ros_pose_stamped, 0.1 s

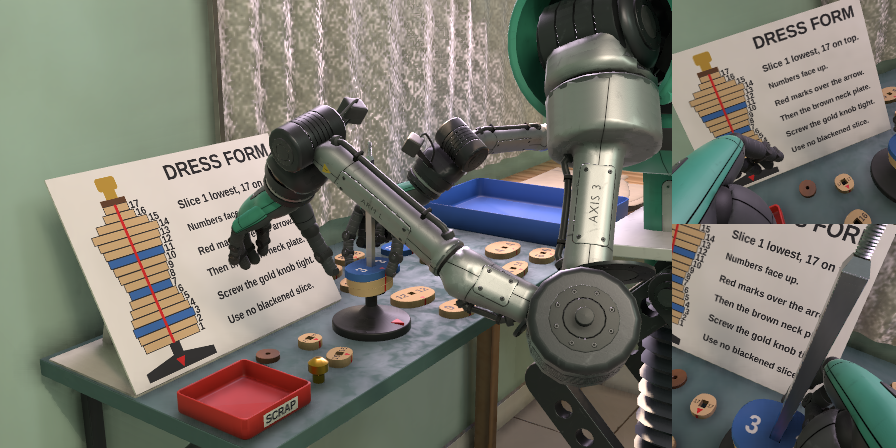R 417 95 99, -1 39 -92, 100 3 0, 41, tips 15 7 125, 15 80 125, 6 45 63, -10 43 56, -22 42 51. L 372 312 173, 1 -39 -92, -100 -1 0, 96, tips 15 12 123, 21 -106 124, 4 -106 125, -13 -107 122, -28 -104 102. Camera -295 1054 496, 60 -75 -27, -78 -62 -2
right_pose: {position: {x: 0.4173, y: 0.0951, z: 0.0989}, orientation: {x: -0.683, y: -0.703, z: -0.138, w: 0.143}}
right_gripper: {position: 0.0411}
right_thumb: {thumb_x: 0.0151, thumb_y: 0.0065, thumb_z: 0.1248}
right_index: {index_x: 0.0150, index_y: 0.0803, index_z: 0.1253}
right_middle: {middle_x: 0.0062, middle_y: 0.0449, middle_z: 0.0626}
right_ring: {ring_x: -0.0097, ring_y: 0.0432, ring_z: 0.0555}
right_little: {little_x: -0.0220, little_y: 0.0420, little_z: 0.0507}
left_pose: {position: {x: 0.3723, y: 0.3121, z: 0.1728}, orientation: {x: 0.696, y: -0.690, z: 0.140, w: 0.138}}
left_gripper: {position: 0.0960}
left_thumb: {thumb_x: 0.0151, thumb_y: 0.0120, thumb_z: 0.1231}
left_index: {index_x: 0.0211, index_y: -0.1057, index_z: 0.1242}
left_middle: {middle_x: 0.0040, middle_y: -0.1062, middle_z: 0.1253}
left_ring: {ring_x: -0.0125, ring_y: -0.1069, ring_z: 0.1215}
left_little: {little_x: -0.0281, little_y: -0.1044, little_z: 0.1022}

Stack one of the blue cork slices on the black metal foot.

right_pose: {position: {x: 0.4179, y: 0.0802, z: 0.1125}, orientation: {x: -0.683, y: -0.703, z: -0.138, w: 0.143}}
right_gripper: {position: 0.0474}
right_thumb: {thumb_x: 0.0151, thumb_y: 0.0025, thumb_z: 0.1248}
right_index: {index_x: 0.0150, index_y: 0.0893, index_z: 0.1253}
right_middle: {middle_x: 0.0062, middle_y: 0.0439, middle_z: 0.0666}
right_ring: {ring_x: -0.0097, ring_y: 0.0412, ring_z: 0.0595}
right_little: {little_x: -0.0220, little_y: 0.0410, little_z: 0.0536}
left_pose: {position: {x: 0.3722, y: 0.3120, z: 0.1730}, orientation: {x: 0.696, y: -0.690, z: 0.140, w: 0.138}}
